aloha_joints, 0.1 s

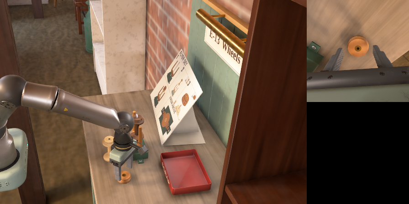R joints 63 40 50 95 -35 61 -138, 516 -255 40, 0 0 -100, -69 -72 0, 66. Torso joints 445. Camera 349 -1200 957, 23 81 -54, 97 -26 3
[1.096, 0.703, 0.876, 1.663, -0.605, 1.069, -2.409, 0.60, 0.445]

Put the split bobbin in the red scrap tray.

[1.114, 0.650, 0.912, 1.610, -0.552, 1.161, -2.449, 0.60, 0.445]
